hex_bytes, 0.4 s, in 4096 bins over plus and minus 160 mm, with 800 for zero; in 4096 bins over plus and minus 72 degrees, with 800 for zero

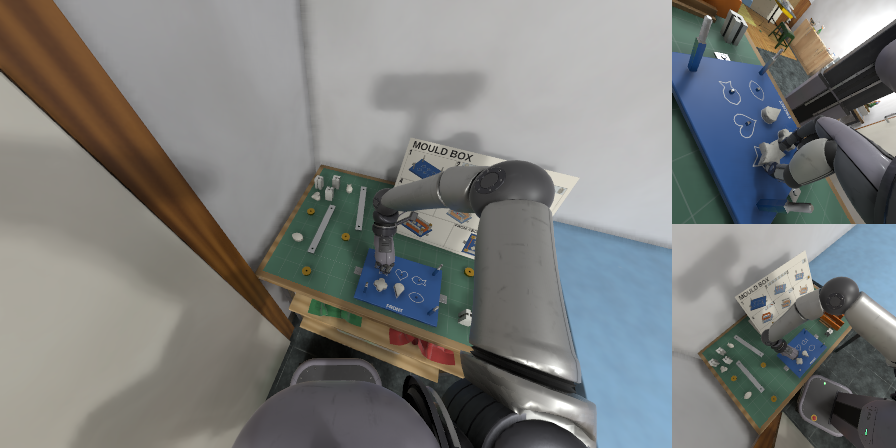R 141 613 284, 1 100 -1, -4 -1 -100, 8, tips 13 24 104, 13 53 105, 6 38 53, -8 36 47. Base. Head 0 54. Camera 1429, 0 81 58, 100 0 0

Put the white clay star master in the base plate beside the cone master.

803803854800800800FFF800800800800800800800800800800800800800800800800800
